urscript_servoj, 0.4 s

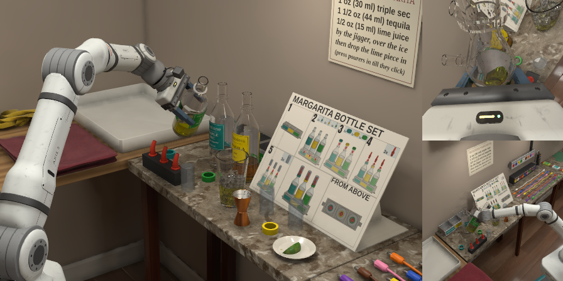R joints -50 37 70 -45 54 -54, 621 476 215, 69 -5 -72, -60 -59 -54, 77. Torso joints 398. Base. Camera 23 -1228 865, 33 86 -38, 93 -36 0
servoj([-0.8767, 0.6388, 1.2224, -0.7791, 0.9395, -0.9362])
rq_move(77)
set_torso([0.398])
set_base([0.000, 0.000, 0.0000])

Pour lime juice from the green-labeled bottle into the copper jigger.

servoj([-0.9245, 0.7858, 1.0618, -0.8725, 0.8448, -1.3013])
rq_move(100)
